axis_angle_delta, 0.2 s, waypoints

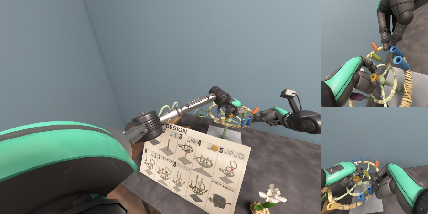R 692 112 245, 3 72 -70, 100 -4 0, 0, tips 15 43 119, 26 52 126, 4 50 126, -10 43 56, -22 42 51. L 720 213 199, 23 8 -97, -92 34 -19, 17, tips 14 -31 123, 25 -58 124, 9 -67 126, -10 -43 56, -22 -42 50. Base. Head 48 28. Camera 113 68 608, 53 66 -53, 74 -67 -9

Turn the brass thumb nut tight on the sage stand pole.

right position: 0.0 0.1 0.0; rotation: -0.63 0.47 0.62 0.1; thumb: 0.1 1.3 -0.6; index: -0.2 -0.8 -0.3; middle: 0.0 -0.7 -0.5; ring: 0.0 -0.1 0.3; little: 0.1 -0.1 0.3
left position: 0.0 0.4 0.1; rotation: 0.09 -0.08 -0.99 3.8; gripper: 0.2; thumb: 0.3 -3.2 -1.6; index: -0.3 1.0 -0.4; middle: -0.4 2.4 -1.3; ring: -0.1 0.1 0.1; little: 0.1 0.0 0.0
base: 0.0 0.0 0.0
head: -0.1 0.0
